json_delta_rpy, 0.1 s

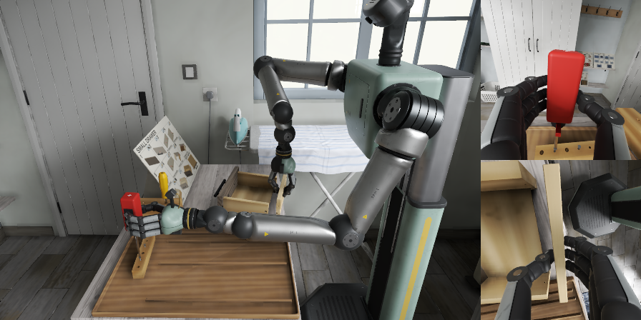R 350 -81 80, 0 0 -100, -98 21 0, 8, tips 0 -15 145, 23 11 146, 0 11 146, -23 11 146. L 804 259 196, 100 -7 1, -7 -100 1, 35, tips 0 28 145, 23 -25 146, 0 -25 146, -23 -26 147. Base. Camera 483 1022 725, 2 -91 -42, -100 -2 -2

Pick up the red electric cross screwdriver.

{"right": {"grip": 0.00}, "left": {"position": {"x": 0.4, "y": 0.6, "z": 1.7}, "grip": 0.16}}
